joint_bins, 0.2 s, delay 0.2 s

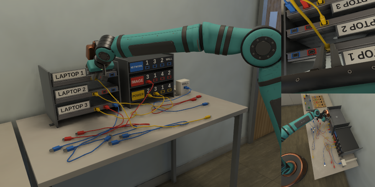R joints -44 17 79 -37 47 52, 776 559 220, 75 11 -65, -15 99 0, 12. Camera -328 790 471, 88 -37 -30, -40 -92 -5

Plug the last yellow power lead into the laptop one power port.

127 127 129 128 128 129 0
